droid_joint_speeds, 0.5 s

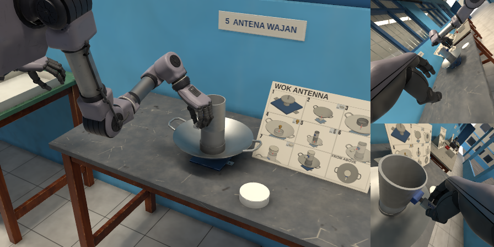R joints 9 0 91 -38 -98 84, 442 -377 986, 0 0 -100, 0 -100 0, 17, tips 14 31 124, 22 64 125, 5 63 125, -12 61 122, -30 58 110. L joints -24 32 134 76 -51 -62, 355 172 1069, 39 -38 -84, -27 82 -50, 49, tips 15 -15 124, 23 -79 125, 5 -79 125, -14 -79 122, -35 -80 109. Torso joints 634. Base. Camera -650 -859 1642, 78 39 -49, 43 -90 -2

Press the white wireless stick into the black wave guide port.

[0.04, 0.01, -0.05, 0.01, 0.00, 0.00, 0.97, 0.000, 0.000, 0.000, 0.000, 0.000, 0.000, 0.000, 0.000, 0.000, 0.000, -0.002, -0.002, 0.000, 0.000, 0.000, 0.01, 0.00, 0.00, 0.00, 0.00, 0.00, 0.48, 0.000, 0.000, 0.000, 0.000, 0.000, 0.000, 0.000, 0.000, 0.000, 0.000, 0.000, 0.000, 0.000, 0.000, 0.000, 0.000, 0.000, 0.000, 0.000]
